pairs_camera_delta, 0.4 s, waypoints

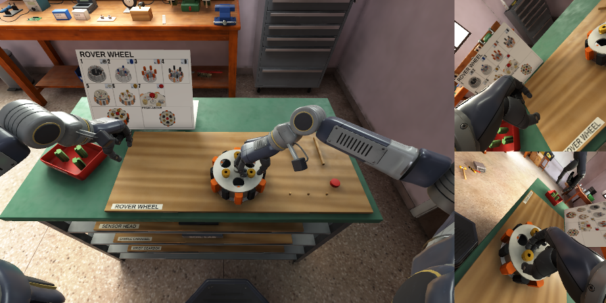R 75 63 640, 1 61 79, -100 -2 2, 30, tips 14 24 125, 24 69 125, 6 69 125, -10 41 64, -22 40 58. L -294 -4 592, 0 61 79, -26 76 -59, 23, tips 15 -20 125, 15 -73 126, 7 -44 74, -10 -40 66, -21 -39 60. Base. Head 0 52. Camera 638, 0 -61 -79

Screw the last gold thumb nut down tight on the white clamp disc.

R: position x=-1 y=+2 z=+0 rotation rx=-0.5 ry=-31.6 rz=-40.4 grip=-1 thumb thumb_x=+1 thumb_y=+2 thumb_z=+0 middle middle_x=+0 middle_y=+1 middle_z=+0 ring ring_x=+0 ring_y=+0 ring_z=+1 little little_x=+1 little_y=-1 little_z=+2 | L: position x=+0 y=+0 z=+0 rotation rx=+0.1 ry=+0.0 rz=+0.1 grip=-1 thumb thumb_x=+0 thumb_y=+0 thumb_z=+0 index index_x=+0 index_y=+0 index_z=+0 middle middle_x=+0 middle_y=+1 middle_z=+0 ring ring_x=+0 ring_y=+0 ring_z=+0 little little_x=+1 little_y=+0 little_z=+0 | base forward=+0 left=+0 turn_left=+0.0 | head pan=+0.9 tilt=-0.4
